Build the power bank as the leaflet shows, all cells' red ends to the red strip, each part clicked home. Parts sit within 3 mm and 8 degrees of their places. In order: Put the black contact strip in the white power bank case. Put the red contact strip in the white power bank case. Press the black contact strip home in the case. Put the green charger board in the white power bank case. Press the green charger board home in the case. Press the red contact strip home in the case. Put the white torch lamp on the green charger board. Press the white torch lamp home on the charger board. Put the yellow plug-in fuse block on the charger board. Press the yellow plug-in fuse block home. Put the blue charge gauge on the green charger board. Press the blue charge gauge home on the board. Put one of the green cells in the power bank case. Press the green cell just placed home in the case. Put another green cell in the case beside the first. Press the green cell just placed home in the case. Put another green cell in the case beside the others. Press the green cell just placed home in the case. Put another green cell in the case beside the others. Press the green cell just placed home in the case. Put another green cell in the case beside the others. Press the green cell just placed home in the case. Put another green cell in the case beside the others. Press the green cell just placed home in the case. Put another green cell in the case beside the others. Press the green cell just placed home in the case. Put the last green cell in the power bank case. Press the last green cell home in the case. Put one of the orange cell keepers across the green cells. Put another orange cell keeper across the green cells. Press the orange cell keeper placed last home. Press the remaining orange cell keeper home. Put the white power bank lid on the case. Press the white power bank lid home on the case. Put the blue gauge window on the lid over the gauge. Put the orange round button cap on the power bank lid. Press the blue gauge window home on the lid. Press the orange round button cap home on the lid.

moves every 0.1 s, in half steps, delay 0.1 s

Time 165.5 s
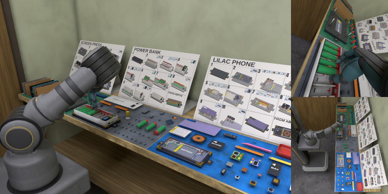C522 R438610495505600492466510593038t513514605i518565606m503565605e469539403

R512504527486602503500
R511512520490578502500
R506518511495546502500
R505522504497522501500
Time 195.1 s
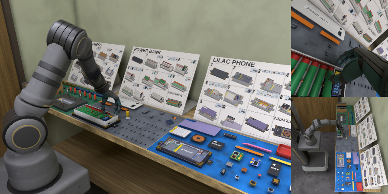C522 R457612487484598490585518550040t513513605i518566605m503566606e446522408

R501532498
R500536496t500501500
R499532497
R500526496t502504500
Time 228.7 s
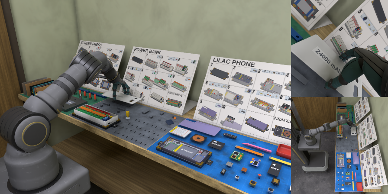C522 R463610532500600500561500579073t513497605i518582605m504583605e450545432

R419490368e473392410
R416498360499502502500e460402409
R419502363e450414414
R424506372e440428420
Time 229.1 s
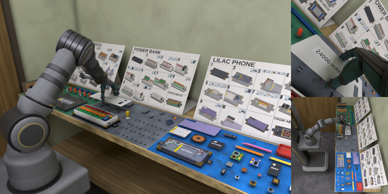C522 R451607512500600501561499579073t513497605i518582605m504583605e446527418

R440518396
R456530425
R475528457
hold
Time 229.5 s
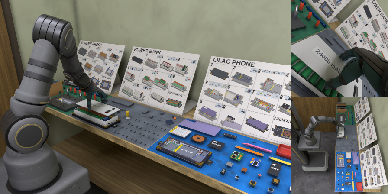C522 R440609494500600501562499579073t513497605i518582605m504583605e437517407

hold
hold
hold
R502502501
R502506501
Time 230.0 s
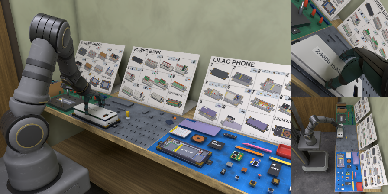C522 R438611491500600500562500579073t513497605i518582605m504583605e436517407

R502508501498500499500
R502508501
R502506501
hold
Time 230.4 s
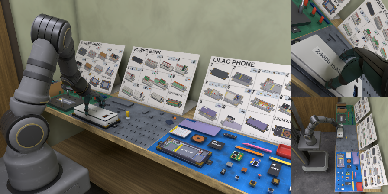C522 R438612491500600500562500579073t513497605i518582605m504583605e437517408

hold
hold
Rt500506501i500496501m500498500
Rt500501500i500500501m500500501
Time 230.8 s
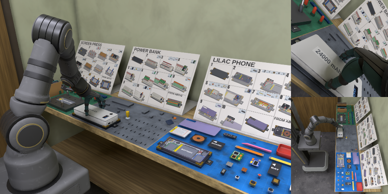C522 R438613491500600499562501579073t513497605i518582605m504583605e437518408

Rt500499500i500501500m500501500
Rt500499500i500501500m500502500
Rt500498500i500502499m500503499
Rt500498500i500503500m500503500
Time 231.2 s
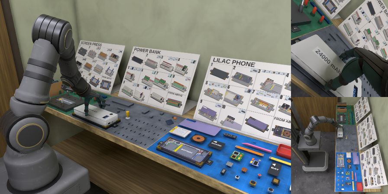C522 R438613491500600499562501579076t513494604i518583605m504584605e437518408

Rt500495499i500506499m500505500
Ri500504499
hold
Rt500499500
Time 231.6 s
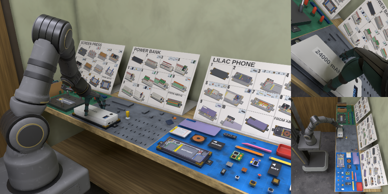C522 R438613491500600499562501579081t513490603i518588605m504589605e437518408

R502492501
R504482502
R512474512506500496500
R526474526515500491500
R537480540521498485500
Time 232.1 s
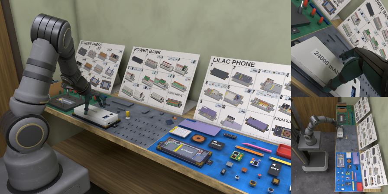C522 R439611492500600500562500579081t513489603i518587605m504590605e436517407

R540486545522498483500
R535496536519498486500
R521510522
R511518509
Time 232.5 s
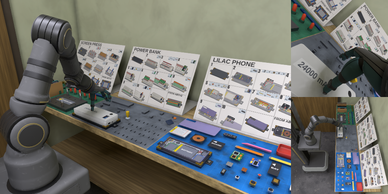C522 R445608499509599511560486578081t513489603i518587605m504590605e437518409

R503522503
R502524501
R501528498
R501532498
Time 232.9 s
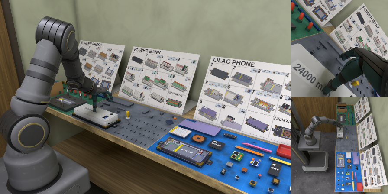C522 R446610501510599514560483578081t512488603i518587605m504590605e438519411

Rt501502501
Rt502503501
hold
Rt503504501
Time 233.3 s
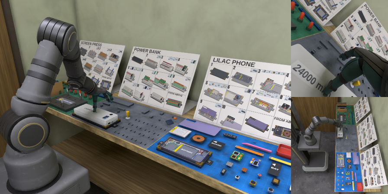C522 R446611501508599512560485579081t511487602i518587605m504590605e439520412

Rt503505502
R502524494t504505502
R502512494t504506502
R502496494t504506502
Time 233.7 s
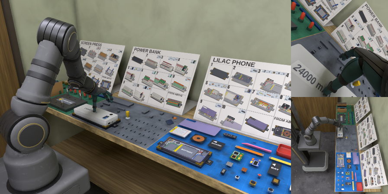C522 R446611501507599512560486579081t511487602i518587605m504590605e439520412

R502484496
R501474498t503505502
R502474501
Rt499499500
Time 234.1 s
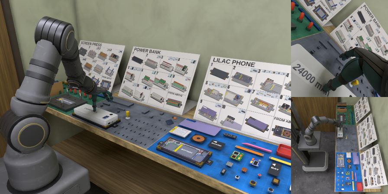C522 R446609500509599513560484578081t515492604i518588605m504590605e437519410

R502492501t498497499
hold
Rt499498499
hold
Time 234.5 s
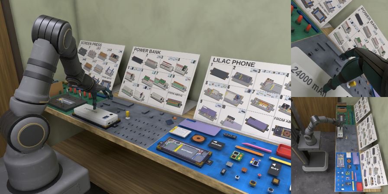C522 R446607500510599514560483578081t514491604i518588605m504590605e436518409

Rm500499500
Ri499502500m500487500
Ri497501499m500460488
Ri496501499m501454471
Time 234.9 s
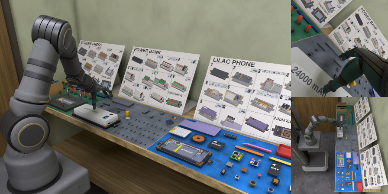C522 R446607500510599514560483578081t513490603i518588605m504586605e436518409

Rm502465461
Ri498500500m502485470
Ri499500500
Rm500499494
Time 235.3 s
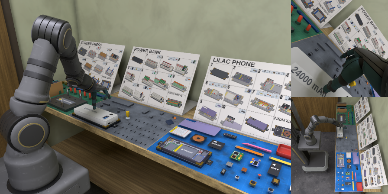C522 R446607500510599514560483578061t513490603i514589604m505538568e436518409

hold
Rt500501501i500498501m500500499
R520496493500502500500t500509499i500490498
R551492482497506501500t500513495i500484490
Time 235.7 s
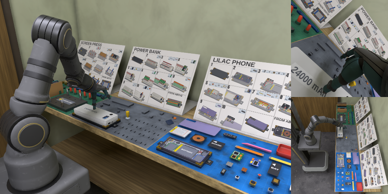C522 R446607500510599514560483578060t513490603i513588604m505537562e436518409

R590488471495508502500t500512494i500486488
R620488462493512506500i500490489e520494467
R637488458493514506500t497500492i500497495e529498469
R645490455493514506500i500496498e536504472
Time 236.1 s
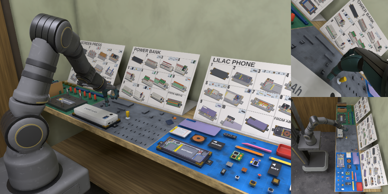C522 R461605496509599511564486575029t517511604i513569592m505537562e437517406

R648492454493514506500i500498500e543508475
R648494454493514506500t499499489
R648496454495514507500t499502493
R648498454495514507500t500504496
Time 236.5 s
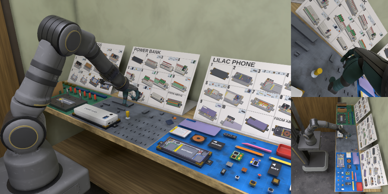C522 R486604488506600506571492570032t513507594i513566592m505537562e444518401

R648500452492514508500t500504498
R648502452492514508500t500502500i500497499e577548476
R636520456493514506500t500508499i501490497m500500498e574554484
R615546464496512505500t500502499i500499500m499500500
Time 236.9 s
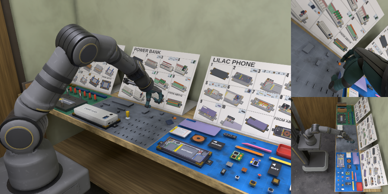C522 R510604480502600502576498564027t513511591i513564591m505537562e456524398

R581566473t500500499i499504501m500500501
R547574485m500500501
R520558493
R505534498i500501500
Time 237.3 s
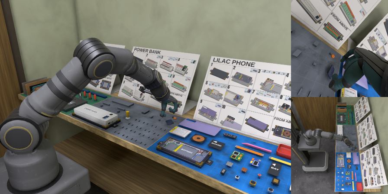C522 R523614476500600500579500561026t513513590i513566591m505537562e466533398

hold
hold
hold
hold
hold
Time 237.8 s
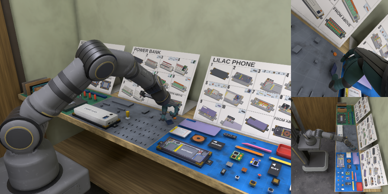C522 R524617476500600500579500561026t513513590i513566591m505537562e467534399

R503502497512500518500
R507504494525498534500
R513504490535496545500
R515502491540496549500
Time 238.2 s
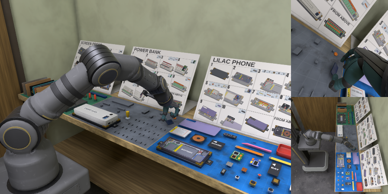C522 R524618476489599508579504562026t513513590i513566591m505537562e470537396

R513502490542498550500e558604420
R513504490538498549500
R509502493527500533500
R506500496516500518500
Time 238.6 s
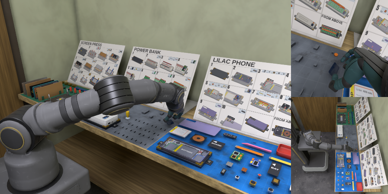C522 R525618475462588529575512565026t513513590i513566591m505537562e479552382

hold
hold
hold
R494510504497502501500
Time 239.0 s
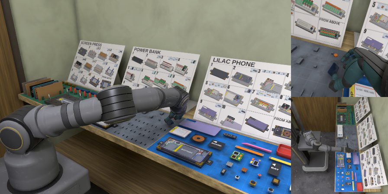C522 R525618475458584533575512565026t513513590i513566591m505537562e481557380

R491516507497504501500
R488520508
R490518509500504500500
hold
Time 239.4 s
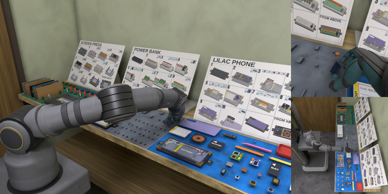C522 R524620476458584533576513564026t513513590i513566591m505537562e481557381

hold
hold
R500500500
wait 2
Rt501504500i501495500
hold
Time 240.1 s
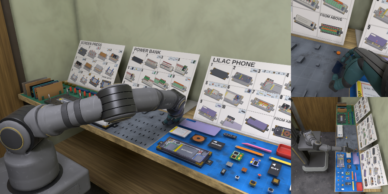C522 R523622476458584533577513563026t513513590i513566591m505537562e481557381

Ri500495500
Rt500502500i500495500
Ri501495500
Rt499499500i500499499
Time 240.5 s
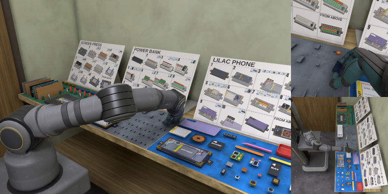C522 R523622476458584533577513563020t514516590i514560592m505537562e481557381

Rt500501499i501497498m500500497
Ri500498499
R500498500t500504499i500496499
R503492497m500500497
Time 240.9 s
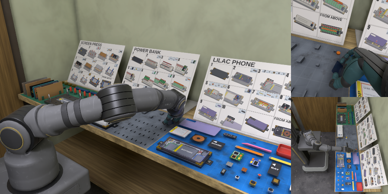C522 R523622476458584533577513563020t514516590i514560591m505537560e481557381

R507486494
R512476492i501495499m500500497
R515470489
R518466488m500500498
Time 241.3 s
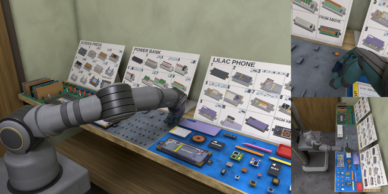C522 R525619475458584533577513563019t514517591i514560592m505537557e481556380

R515470489
R509480493
hold
hold
